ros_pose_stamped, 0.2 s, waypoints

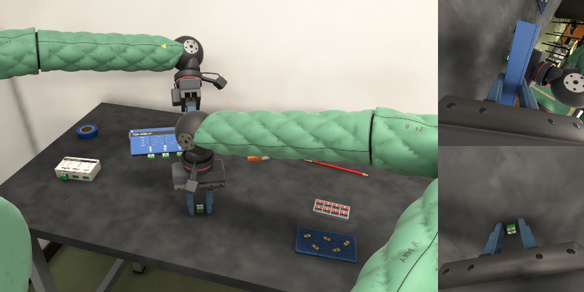R 636 -36 15, 0 1 -100, -41 91 0, 30. L 746 15 144, -64 -29 -71, -64 -29 71, 28. Camera 14 -279 627, 80 25 -55, 29 -96 -1
right_pose: {position: {x: 0.6359, y: -0.0364, z: 0.0153}, orientation: {x: -0.210, y: 0.978, z: 0.002, w: 0.002}}
right_gripper: {position: 0.0299}
left_pose: {position: {x: 0.7464, y: 0.0145, z: 0.1436}, orientation: {x: 0.777, y: -0.500, z: -0.207, w: 0.322}}
left_gripper: {position: 0.0277}

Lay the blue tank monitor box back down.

right_pose: {position: {x: 0.6358, y: -0.0360, z: 0.0328}, orientation: {x: -0.210, y: 0.978, z: 0.002, w: 0.003}}
left_pose: {position: {x: 0.7464, y: 0.0146, z: 0.1442}, orientation: {x: 0.776, y: -0.500, z: -0.208, w: 0.323}}
left_gripper: {position: 0.0000}
